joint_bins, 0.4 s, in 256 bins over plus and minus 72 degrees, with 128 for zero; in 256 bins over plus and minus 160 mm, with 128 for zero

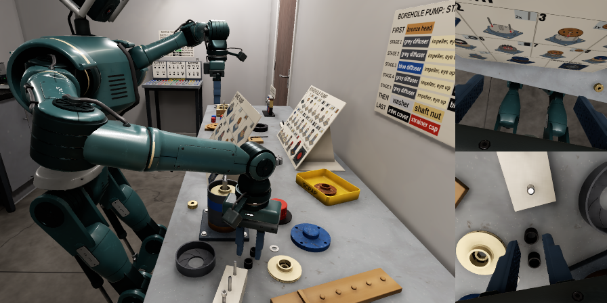R joints 79 61 -96 85 -94 75 -47, 483 -382 44, -1 0 -100, -95 30 1, 28. L joints 116 33 -99 107 -68 89 -108, 404 101 280, 0 0 -100, 0 -100 0, 110. Torso joints 414. Base. Camera 425 -850 457, 2 93 -37, 100 -1 1

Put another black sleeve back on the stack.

124 126 127 125 127 124 128 65 128 128 128 128 128 128 128 255 128 128 128 128
